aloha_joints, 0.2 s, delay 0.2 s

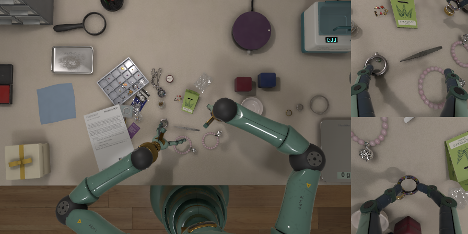R joints 91 25 -91 89 -97 85 -166, 447 -45 47, 1 -1 -100, 64 77 0, 18, tips 0 -15 96, 0 14 96. L joints 43 61 -56 128 53 -49 122, 381 101 29, 43 -53 -73, -56 -79 24, 83, tips 0 50 96, 0 -50 96. Torso joints 264. Camera 399 98 924, 4 -1 -100, 0 -100 1
[0.752, 1.066, -0.983, 2.242, 0.925, -0.858, 2.136, 1.00, 0.000, 0.050, 0.096, 0.000, -0.050, 0.096, 1.583, 0.436, -1.593, 1.551, -1.698, 1.492, -2.892, 0.22, 0.000, -0.015, 0.096, 0.000, 0.014, 0.096, 0.264]

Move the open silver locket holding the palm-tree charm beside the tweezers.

[0.801, 1.185, -0.901, 2.299, 1.009, -0.898, 2.167, 1.00, 0.000, 0.050, 0.096, 0.000, -0.049, 0.097, 1.583, 0.437, -1.593, 1.552, -1.698, 1.492, -2.891, 0.03, 0.000, -0.003, 0.091, 0.000, -0.003, 0.088, 0.264]
